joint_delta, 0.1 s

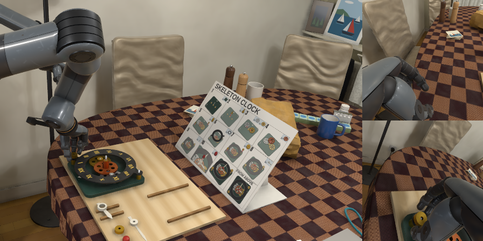R joints 109 64 -128 133 -151 30 -93, 397 -99 66, 2 -1 -100, 76 65 0, 31, tips 17 24 123, 26 71 125, 6 71 125, -13 40 66. L joints 76 94 -84 131 -126 46 -65, 496 167 175, 18 -51 -84, -87 -48 11, 13, tips 16 -26 123, 25 -67 125, 6 -43 74, -13 -40 67. Torso joints 617. Base. Camera -12 -1092 736, 59 68 -44, 79 -61 11

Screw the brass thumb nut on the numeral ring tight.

R500501501501501504502501t500500500i500500500m500500499r500501499 L500499500500500501501501t500500500i499500500m500500500r500500500 B500500500
